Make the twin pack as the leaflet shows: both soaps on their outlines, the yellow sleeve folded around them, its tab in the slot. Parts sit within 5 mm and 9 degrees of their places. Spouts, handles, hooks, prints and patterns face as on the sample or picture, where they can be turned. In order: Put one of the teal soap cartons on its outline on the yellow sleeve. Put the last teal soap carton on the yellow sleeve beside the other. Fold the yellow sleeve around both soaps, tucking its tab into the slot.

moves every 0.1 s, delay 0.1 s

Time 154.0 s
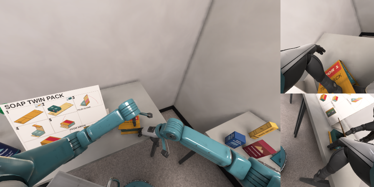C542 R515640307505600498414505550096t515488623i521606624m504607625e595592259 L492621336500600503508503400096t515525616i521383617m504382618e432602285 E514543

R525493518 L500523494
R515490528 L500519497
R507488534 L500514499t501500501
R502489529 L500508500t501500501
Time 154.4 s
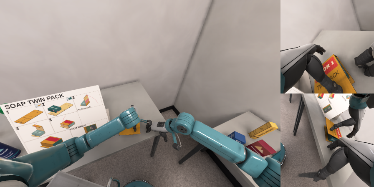C542 R525637314505600498414505550096t515488623i521606624m504607625e601587260 L492630334500600503508503400096t516524616i521383617m504382618e430605280 E514543

R501493520
R500497509
R500499503 Lt500499500
hold
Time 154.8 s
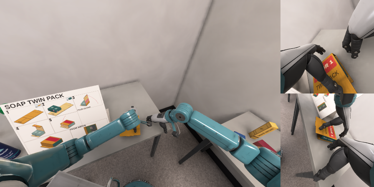C542 R526634323505600498414505550096t515488623i521606624m504607625e598585265 L492632334500600503508503400096t516525616i521383617m504382618e430605279 E514543

hold
hold
hold
hold
hold
Lt500499500
hold
Lt499500500
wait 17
Lt500500501
hold
hold
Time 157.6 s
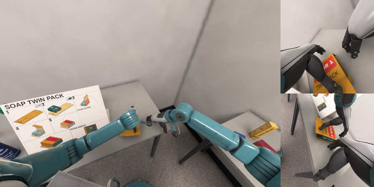C542 R526634323505600498414505550096t515488623i521606624m504607625e598585265 L492632334500600503508503400096t515524617i521383617m504382618e430605279 E514543

hold
Lt499500500
Lt498500500
hold
Lt497500499
hold
Lt499500500
Lt501500500
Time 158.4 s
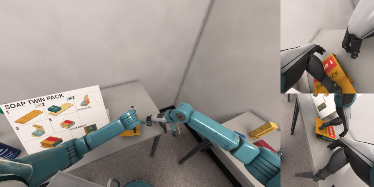C542 R526634323505600498414505550096t515488623i521606624m504607625e598585265 L492632334500600503508503400096t514524616i521383617m504382618e430605279 E514543

hold
Lt501499500
hold
hold
Lt501500500
hold
hold
hold
hold
Lt501500500
hold
hold
Lt501500500
hold
hold
Lt501500500
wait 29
Lt501501500
hold
hold
Lt501500500
hold
hold
hold
Lt500499500
hold
hold
hold
hold
hold
hold
hold
hold
hold
hold
Lt501500500
hold
hold
Lt501501500
hold
hold
hold
hold
hold
hold
Lt501499501
hold
hold
Lt500499500
hold
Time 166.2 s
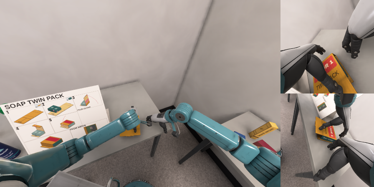C542 R526634323505600498414505550096t515488623i521606624m504607625e598585265 L492632334500600503508503400096t516524617i521383617m504382618e430605279 E514543

hold
hold
hold
hold
hold
hold
hold
Lt499500500
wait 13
R499500507 L499501499502498500500
R496500517499499500500 L498502499503496500500
R493500530498497500500 L496503499504493500500
R491499539498495500500 L494503499504490501500
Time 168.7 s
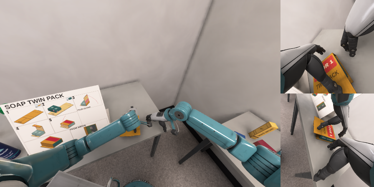C542 R525634326505600497413506550096t515488623i521606624m504607625e596584267 L492633334500600505511505401096t515524617i521383617m504382618e430606278 E514543

R485499540498494500500 L494504498504489501500t501500500
R479500535498494500500 L494505498504490501500
R472500521498495500500 L495505497503492501500
R470501506499497500500 L496506497503494502500
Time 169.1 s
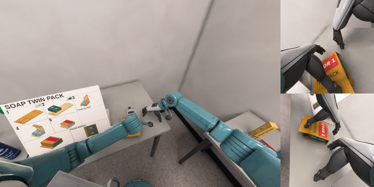C542 R519633341505600494410507542096t515488623i521606624m504607625e581579279 L490633333498599510525510404096t514524616i521383617m504382618e432607276 E514543

R478501496 L498507497504496502500
R490501492 L499508496504499502500
R497500494500500500500 L500508496505500502500
L500509495506500502500
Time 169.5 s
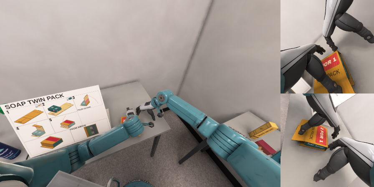C542 R510633341505600493408508540096t515488623i521606624m504607625e573579281 L489633332497599512530513405096t515524616i521383617m504382618e433608275 E514543

L500509494506500502500t502500500e496501496
Ri502499500 L500508495505500503500
Ri503499500 L499506498504500502500
hold
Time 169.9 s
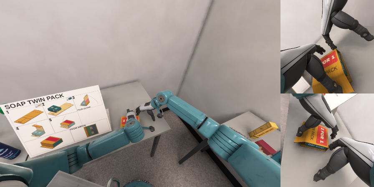C542 R510633341505600493409507540096t515488623i519606624m504607625e574579281 L489635330495598518530518406096t516524616i521383617m504382618e432608274 E514543

hold
Ri504499501 Lt500501500
hold
hold
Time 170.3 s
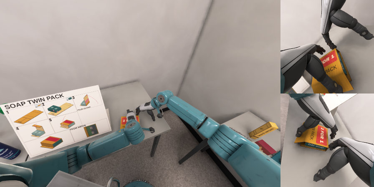C542 R510633341505600493409507540096t515488623i520607624m504607625e574579281 L489635330495598519529519406096t516524616i521383617m504382618e431608273 E514543

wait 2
Ri504499500 Lt499499500
hold
Ri504498500
hold
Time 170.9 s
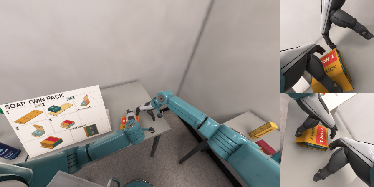C542 R510633341505600493409507540096t515488623i521606624m504607625e574579281 L489635330495598519529519406096t516524616i521383617m504382618e431608273 E514543

hold
Ri503496501
Ri503494502
Ri503492503 Lt499499500
Ri502490503
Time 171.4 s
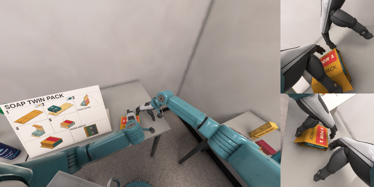C542 R510633341505600493409507540096t515488623i521605624m504607625e574579281 L489635330495598519529519406096t516524616i521383617m504382618e431608273 E514543

hold
Ri502492502
Ri502492502
hold
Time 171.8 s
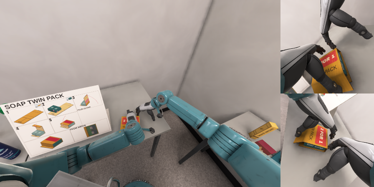C542 R510633341505600493409507540096t515488623i521600625m504607625e574579281 L489635330495598519529519406096t515524616i521383617m504382618e431608273 E514543

Lt500499501
Ri502494501
hold
hold
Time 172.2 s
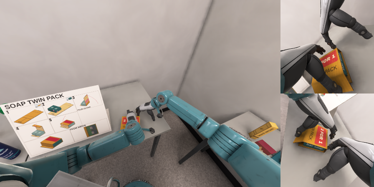C542 R510633341505600493409507540096t515488623i521597626m504607625e574579281 L489636330495598519529520406096t515524616i521383617m504382618e431608273 E514543

Ri502495501
Ri502495501
hold
hold
hold
Lt501498501
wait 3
Lt501497501
hold
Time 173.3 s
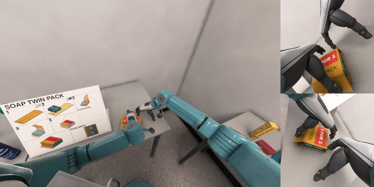C542 R510633341505600493409507540096t515488623i521596626m504607625e574579281 L489636330495598519529520406096t515525616i521383617m504382618e431608273 E514543

hold
hold
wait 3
Lt501497501
Ri501496501
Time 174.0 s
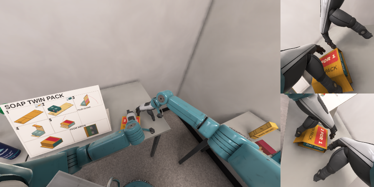C542 R510633341505600493409507540096t515488623i521596626m504607625e574579281 L489636330494598519529520406096t515524616i521383617m504382618e431608273 E514543

hold
Ri501497501
Ri502498500
hold
Ri502498500
Ri502497501 Lt501498501
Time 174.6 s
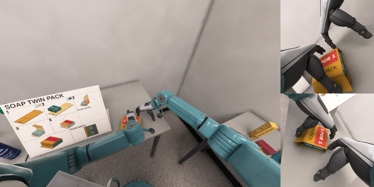C542 R510633341505600493409507540096t515488623i521596626m504607625e574579281 L489636330494598519529520406096t515523616i521383617m504382618e431608273 E514543

hold
hold
Ri502498500
hold
Ri502499500
Ri502497501 Lt501499501
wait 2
Ri502498500
Ri502499500
hold
Ri502498501
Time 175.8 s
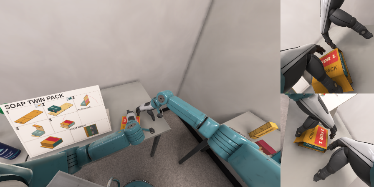C542 R510633341505600493409507540096t515488623i521597626m504607625e574579281 L489636330494598519529520406096t515524616i521383617m504382618e431608273 E514543

hold
Lt501497501
Ri503499500
hold
Ri503500500
hold
hold
hold
hold
Ri502500500
hold
hold
hold
hold
Ri501500500
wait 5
Ri502499500
hold
hold
hold
hold
Ri502498500 Lt501497502
Ri502498501
Ri502498501
Ri502497501
hold
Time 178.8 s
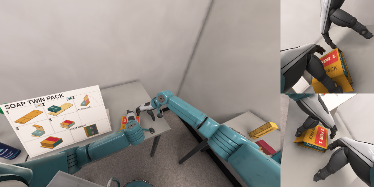C542 R510633341505600493409507540096t515488623i521597626m504607625e574579281 L489636330494598519529520406096t515525616i521383617m504382618e431608273 E514543

hold
L500501501t501495502
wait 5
Lt501495502
hold
Ri502498500
hold
Ri502498501
Ri502496501
Ri502497501 Lt501495502
Ri502498500
Ri502499500
